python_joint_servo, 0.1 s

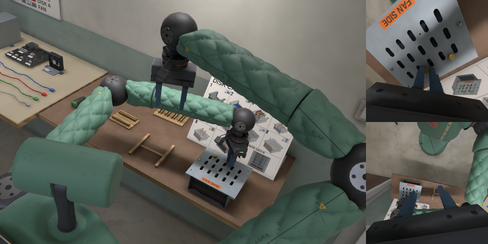R joints 150 31 -96 112 -34 95 -128, 430 -4 483, 0 0 -100, -47 88 0, 54. L joints 97 16 -88 94 97 -94 34, 745 -122 96, 0 0 -100, 69 73 0, 13. Torso joints 506. Base. Camera -243 -410 1034, 70 37 -61, 55 -82 13
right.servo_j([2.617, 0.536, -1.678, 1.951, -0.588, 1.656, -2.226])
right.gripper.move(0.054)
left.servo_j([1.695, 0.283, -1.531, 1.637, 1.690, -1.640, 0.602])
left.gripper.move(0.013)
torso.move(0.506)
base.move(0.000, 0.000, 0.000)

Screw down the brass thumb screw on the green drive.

right.servo_j([2.616, 0.537, -1.678, 1.954, -0.588, 1.654, -2.225])
left.servo_j([1.680, 0.284, -1.513, 1.641, 1.675, -1.647, 0.139])
left.gripper.move(0.000)
torso.move(0.507)
